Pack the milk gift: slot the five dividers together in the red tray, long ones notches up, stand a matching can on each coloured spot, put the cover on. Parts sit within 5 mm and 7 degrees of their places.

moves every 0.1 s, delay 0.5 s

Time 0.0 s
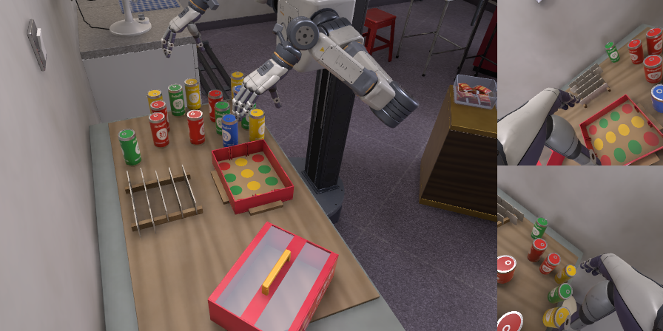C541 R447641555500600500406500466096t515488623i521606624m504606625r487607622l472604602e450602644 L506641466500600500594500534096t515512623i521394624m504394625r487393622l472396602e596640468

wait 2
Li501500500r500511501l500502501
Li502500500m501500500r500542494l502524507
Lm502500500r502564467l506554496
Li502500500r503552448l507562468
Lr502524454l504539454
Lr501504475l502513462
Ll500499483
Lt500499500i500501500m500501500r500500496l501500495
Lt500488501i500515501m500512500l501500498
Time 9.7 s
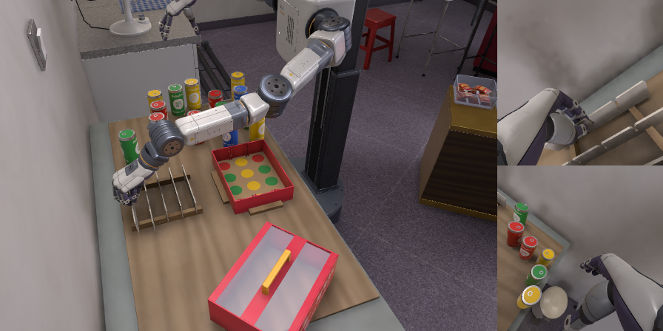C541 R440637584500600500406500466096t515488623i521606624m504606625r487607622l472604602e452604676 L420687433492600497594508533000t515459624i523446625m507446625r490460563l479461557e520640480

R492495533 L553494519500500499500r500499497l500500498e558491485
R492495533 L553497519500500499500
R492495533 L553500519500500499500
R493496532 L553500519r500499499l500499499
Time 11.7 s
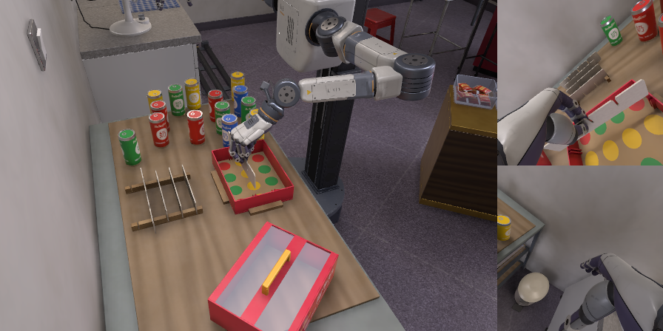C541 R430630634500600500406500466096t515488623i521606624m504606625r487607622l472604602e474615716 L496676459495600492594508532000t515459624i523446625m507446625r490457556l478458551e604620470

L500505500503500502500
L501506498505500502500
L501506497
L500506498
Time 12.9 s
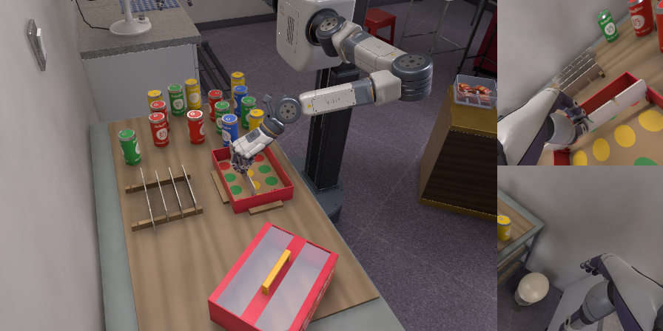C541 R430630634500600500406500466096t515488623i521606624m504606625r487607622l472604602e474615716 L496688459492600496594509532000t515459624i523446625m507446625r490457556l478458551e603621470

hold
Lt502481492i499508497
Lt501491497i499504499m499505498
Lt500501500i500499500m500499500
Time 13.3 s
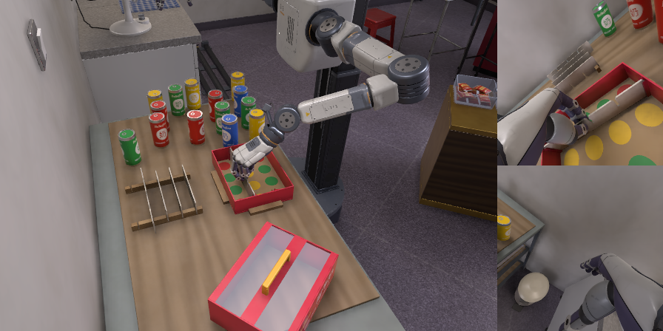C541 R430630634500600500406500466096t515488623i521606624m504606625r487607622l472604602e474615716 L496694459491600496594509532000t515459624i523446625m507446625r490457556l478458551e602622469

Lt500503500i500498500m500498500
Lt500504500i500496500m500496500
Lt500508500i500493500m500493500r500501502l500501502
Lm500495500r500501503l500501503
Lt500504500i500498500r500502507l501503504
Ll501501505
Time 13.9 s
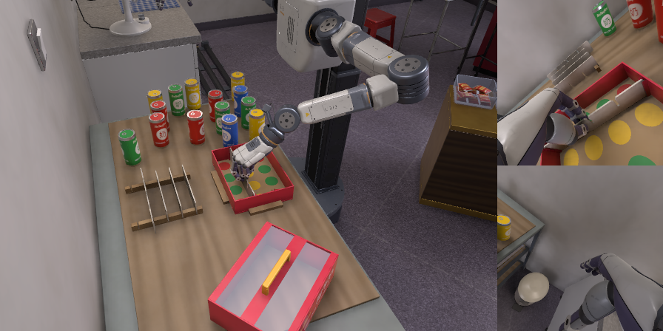C541 R430630634500600500406500466096t515488623i521606624m504606625r487607622l472604602e474615716 L496694459492600496594509532001t515460625i523445625m507445626r490457556l478458551e602622469

Li500501500
Lr500500502l500500503
Lr500500502
Lr500500502l500500502
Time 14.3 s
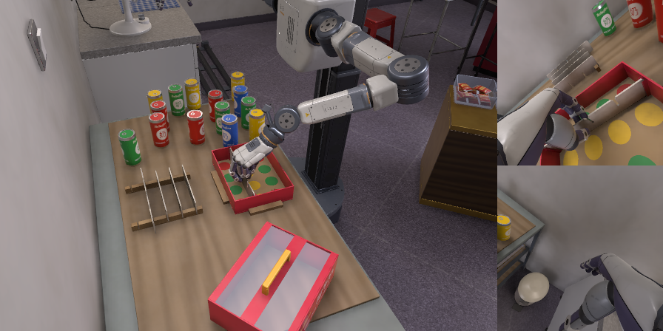C541 R430630634500600500406500466096t515488623i521606624m504606625r487607622l472604602e474615716 L496695459492600496594509532014t515468625i523438625m507439625r490459559l478460554e602622469

L500491500r500500502
L500478500l501500501
L491469497
L477469492
L462477487501500500500
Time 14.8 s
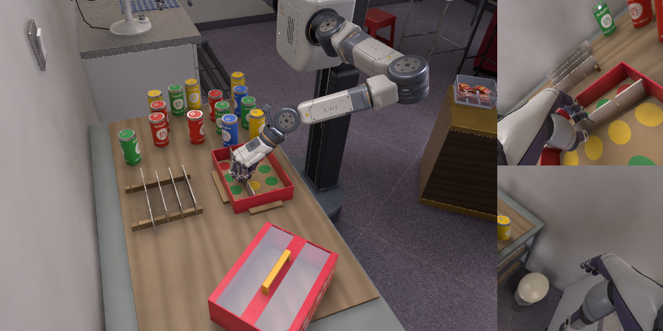C541 R430630634500600500406500466096t515488623i521606624m504606625r487607622l472604602e474615716 L496695459492600496594509532013t515467625i523439625m507439625r490460564l478461558e602622469

L452487483
L448495481
L447498481e447522490
L447499481e446519494
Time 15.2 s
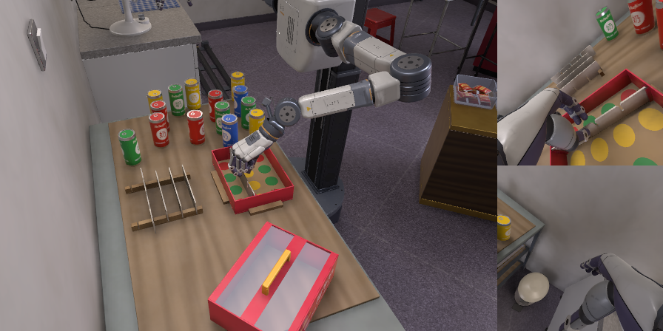C541 R430630634500600500406500466096t515488623i521606624m504606625r487607622l472604602e474615716 L494685458491600496594510532013t515467625i523439625m507439625r490460566l479461559e601622469

L447499481e446516498
L447501481500499500500e444515502
L447502481e442510505
L447504481
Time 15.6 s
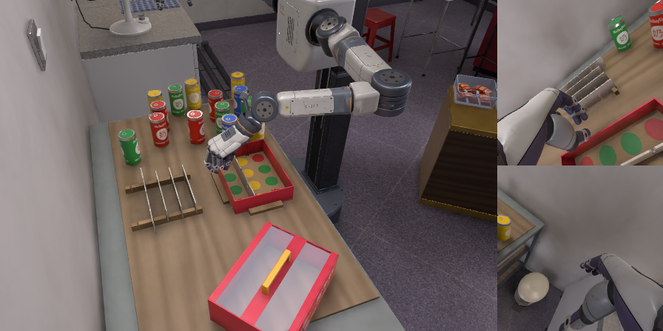C541 R430630634500600500406500466096t515488623i521606624m504606625r487607622l472604602e474615716 L475680451492600497594509532013t515467625i523439625m507439625r490460566l479461559e582633464

L447506481499500500500
L454510483
L466514487
R500500500 L480512491
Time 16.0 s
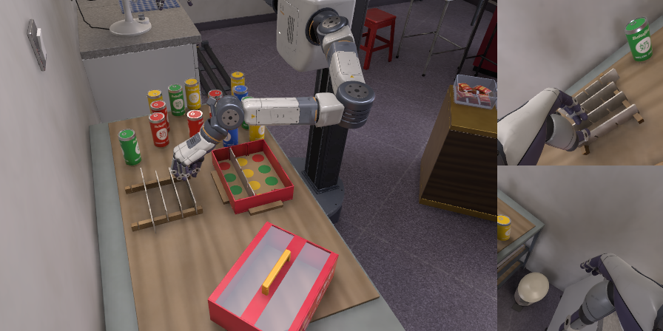C541 R430630634500600500406500466096t515488623i521606624m504606625r487607622l472604602e474615716 L453680444492600498594508532013t515467625i523439625m507439625r490460566l479461559e558638464

hold
L499501498
hold
hold
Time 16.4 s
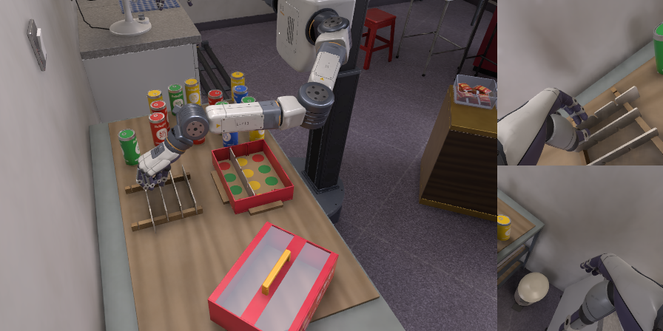C541 R429630634500600500406500466096t515488623i521606624m504606625r487607622l472604602e474615716 L433683437493600499594507532013t515467625i523439625m507439625r490460566l479461559e536641471

L500509500
L500516499
L500521499
L500519500
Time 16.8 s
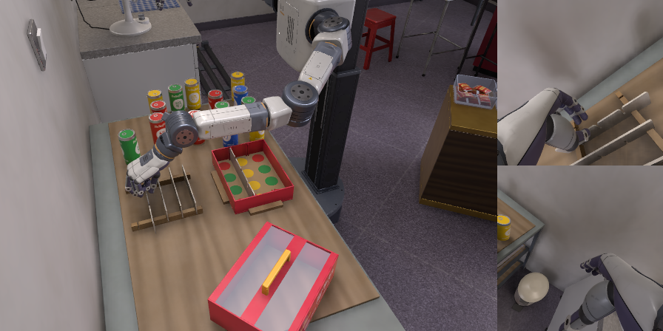C541 R430630634500600500406500466096t515488623i521606624m504606625r487607622l472604602e474615716 L429685436492600498594508532013t515467625i523439625m507439625r490460566l479461559e533641472

L500512500
L500504500
hold
hold
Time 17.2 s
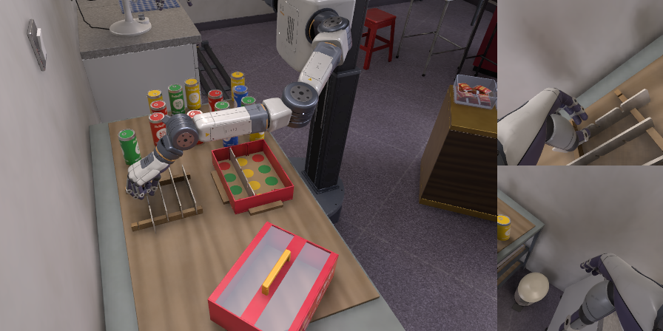C541 R430630634500600500406500466096t515488623i521606624m504606625r487607622l472604602e474615716 L429690436492600498594508532013t515467625i523439625m507439625r490460566l479461559e533644473

hold
Lt500494500i500504500m500506500
L500501500
Li500504500m500506500
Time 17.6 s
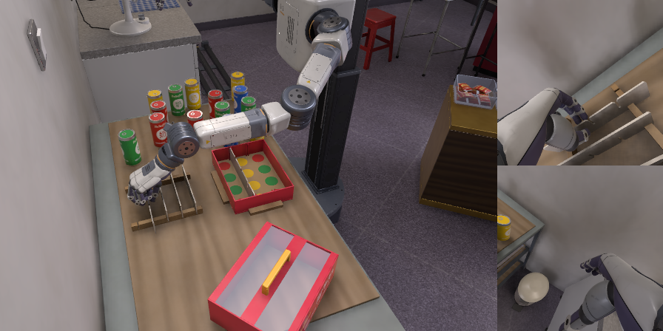C541 R430630634500600500406500466096t515488623i521606624m504606625r487607622l472604602e474615716 L429694436492600498594508532013t515467625i523439625m507439625r490460566l479461559e533645473

Lt500495500i500505500m500506500
Lt500495500
Lt500500499i500505500m500501499
Lt500494498i500501499m499503498
L500498500t501486495i499504498m499507496r500500498l500500498
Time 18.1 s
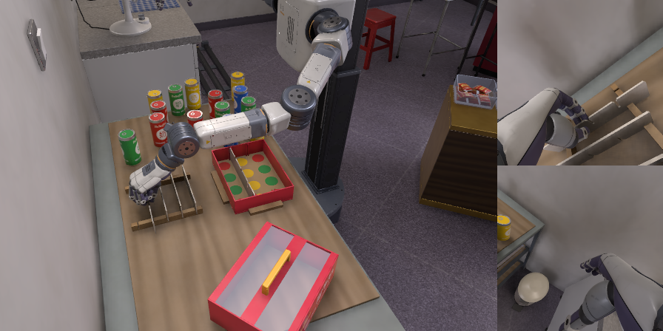C541 R430630634500600500406500466096t515488623i521606624m504606625r487607622l472604602e474615716 L429694436492600498594508532003t515462625i523443625m507445626r490460566l479461559e533645473

L500486500t502479492i498506496m499510495r500500497
L503471501t502479492i498508497m499511495l501500497
L514462505499499500500r500500497
L528461510i498509497r500500497l501499498e537483482
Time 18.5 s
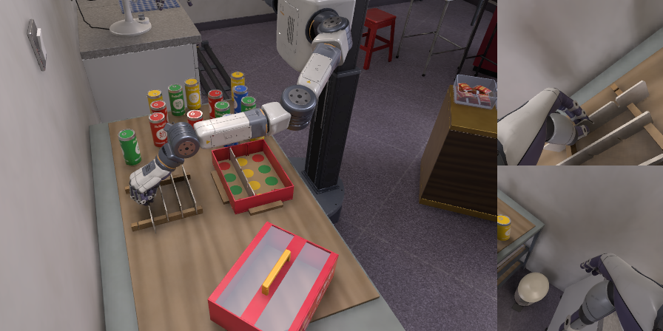C541 R430630634500600500406500466096t515488623i521606624m504606625r487607622l472604602e474615716 L429694436492600498594508532000t515462625i524447626m507447626r490460566l479461559e533645473

L542470514499500499500i498509496l500500498e550485481
L550479517r500500497l500500498e556487483
Re502496501 L553489520l500500498
L553494520500500500500
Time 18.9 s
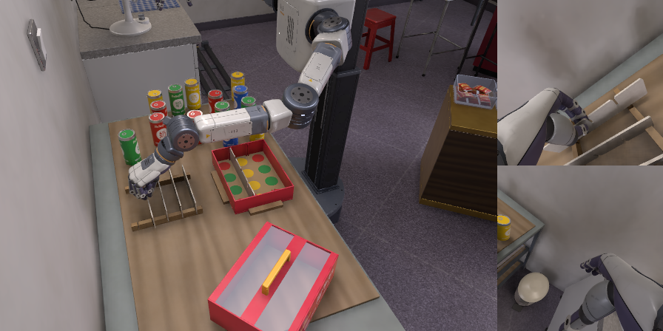C541 R429630634500600500406500466096t515488623i521606624m504606625r487607622l472604602e474615716 L431685437492600497594508533000t515459624i524446625m507447626r490460563l479461556e536642471

L555496520499500500500r500499498l500499498
L555498520
L555499521
L554500520500501499500r500499499l500499499
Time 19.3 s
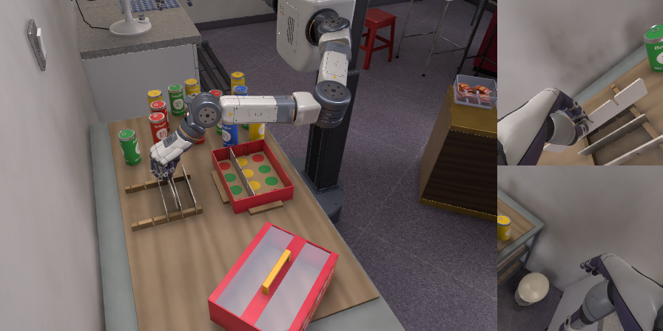C541 R430630634500600500406500466096t515488623i521606624m504606625r487607622l472604602e474615716 L450675443493600495594509533000t515459624i524447625m507447626r490460559l479460554e558636464

L554501520
L554502520499500499500
L554502520r500499499
L552503519500500500500
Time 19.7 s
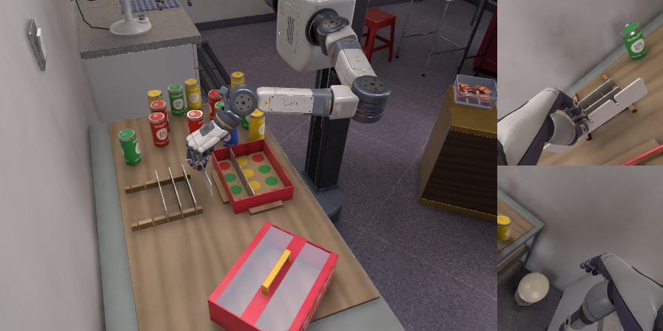C541 R430630634500600500406500466096t515488623i521606624m504606625r487607622l472604602e475614716 L472674451492599493594510533000t515459624i524447625m507447626r490459558l478459552e582631464

L545505516500500500500e541479524
L534507512e530486520
L518505506
L506502502
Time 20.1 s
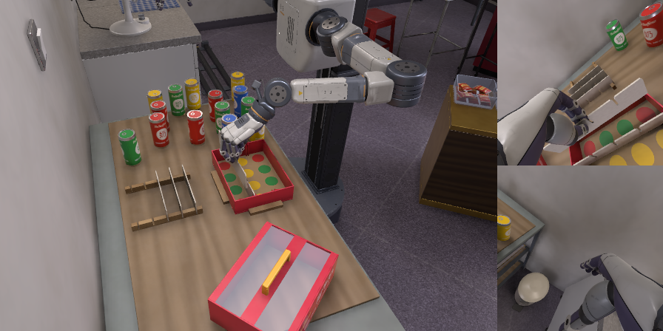C541 R430630634500600500406500466096t515488623i521606624m504606625r487607622l472604602e475614716 L495674459493599491594510533000t515459624i524447625m507447626r490458557l478459551e604621470

L500500500
hold
hold
L500505501499502500500
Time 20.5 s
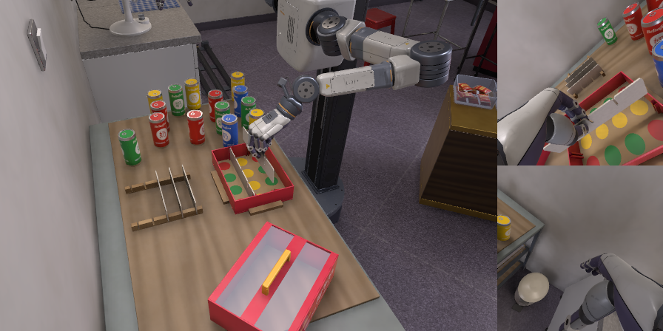C541 R430630634500600500406500466096t515488623i521606624m504606625r487607622l472604602e475614716 L509676464493599491594510533000t515459624i524447625m507447626r490458556l478459551e617614478

L500510501498504499500
L500514501
L500514500
L500509501
